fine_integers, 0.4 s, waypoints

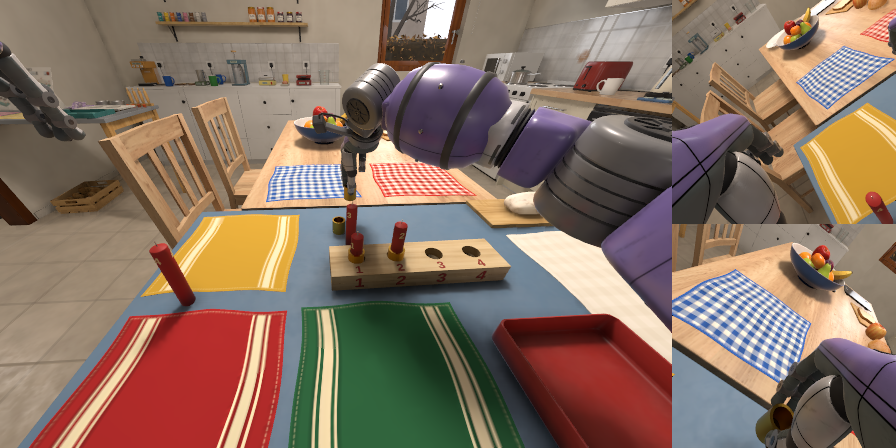R 734 -62 95, 1 0 -100, 100 1 1, 22, tips 15 29 124, 24 66 126, 6 67 125, -10 42 56. L 486 302 267, 0 0 -100, -100 0 0, 96, tips 15 12 123, 21 -106 124, 4 -106 125, -13 -107 122. Base. Camera 236 -4 333, 82 -4 -57, -5 -100 0
73356,-6220,9496,22004,22313,22,2215,1504,2910,12432,2427,6554,12582,631,6694,12519,-1014,4210,5599,48573,30196,26666,22210,-22205,9,9600,1505,1203,12307,2109,-10567,12423,398,-10621,12530,-1253,-10690,12154,0,0,0

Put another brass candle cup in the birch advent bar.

69567,-17076,9673,22022,22336,-13,764,1608,4292,12052,2316,5877,12406,620,6075,12321,-1012,4213,5591,48565,30197,26676,22217,-22207,0,9600,1506,1203,12307,2109,-10567,12423,398,-10621,12530,-1253,-10690,12154,-21,-2,0
